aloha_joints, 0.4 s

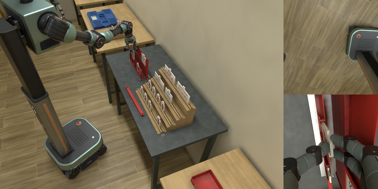R joints 47 -11 41 -13 -79 35, 677 -148 978, 18 -8 -98, 88 -43 19, 0, tips 0 -9 145, 12 7 147, -12 8 147. L joints 7 74 109 -103 102 -72, 418 477 1180, 0 0 -100, 0 -100 0, 126, tips 0 75 145, 12 -74 147, -12 -74 147. Torso joints 891. Base. Camera -338 -1253 1983, 50 50 -71, 70 -71 0
[0.130, 1.289, 1.895, -1.797, 1.783, -1.252, 1.00, 0.000, 0.075, 0.145, 0.012, -0.074, 0.147, -0.012, -0.074, 0.147, 0.822, -0.188, 0.712, -0.236, -1.377, 0.604, 0.00, 0.000, -0.009, 0.145, 0.012, 0.007, 0.147, -0.012, 0.008, 0.147, 0.891, 0.000, 0.000, 0.000]

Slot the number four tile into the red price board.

[0.139, 1.275, 1.893, -1.809, 1.796, -1.255, 1.00, 0.000, 0.075, 0.145, 0.012, -0.074, 0.147, -0.012, -0.074, 0.147, 0.692, -0.216, 0.772, -0.368, -1.187, 0.654, 0.00, 0.000, -0.001, 0.141, 0.012, 0.001, 0.144, -0.012, 0.002, 0.144, 0.891, 0.000, 0.000, 0.000]
